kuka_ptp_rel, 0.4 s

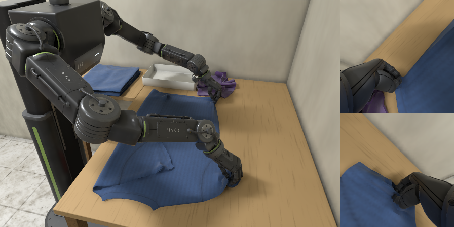R joints 65 29 -88 65 41 -44 57, 664 -176 12, 3 0 -100, 100 -1 3, 0, tips 13 37 101, 17 49 104, 3 51 104, -11 50 102, -23 51 92. L joints 32 49 -45 88 38 -52 32, 573 314 14, 1 0 -100, -100 1 -1, 0, tips 16 -43 100, 19 -50 107, 4 -43 104, -10 -40 102, -23 -41 92. Torso joints 744. Base. Camera 611 -768 612, -19 82 -54, 97 23 0

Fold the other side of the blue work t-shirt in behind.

R: PTP_REL {A1 -0.19, A2 0.12, A3 0.00, A4 0.45, A5 -0.46, A6 -0.15, A7 0.48}
R: GRIP(0.0)
R: SET_thumb({thumb_x 1.6, thumb_y 8.8, thumb_z -6.5})
R: SET_index({index_x 0.1, index_y -6.9, index_z -3.2})
R: SET_middle({middle_x 0.0, middle_y -4.3, middle_z -1.1})
R: SET_ring({ring_x 0.1, ring_y -2.8, ring_z -0.1})
R: SET_little({little_x -0.1, little_y -1.9, little_z -0.1})
